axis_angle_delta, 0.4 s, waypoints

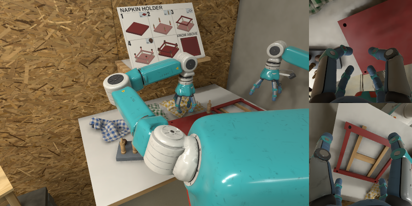R 537 -268 160, -1 1 -100, -1 100 1, 126, tips 0 -73 123, 72 0 123, 0 72 123, -72 0 123. L 436 158 155, 0 1 -100, 69 -72 -1, 46, tips 0 30 123, 29 0 123, 0 -29 123, -30 0 124. Base. Camera -308 307 603, 87 -2 -49, -4 -100 -4

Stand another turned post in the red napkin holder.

right position: 0.0 0.0 0.0; thumb: 0.0 0.0 0.0
left position: -8.8 13.1 -0.9; rotation: 0.29 0.94 -0.17 0.3; gripper: 4.6; thumb: 0.0 0.0 -0.1; index: 0.0 0.0 0.0; middle: 0.0 0.0 0.0; ring: 0.0 0.0 0.0
base: 0.0 0.0 0.0
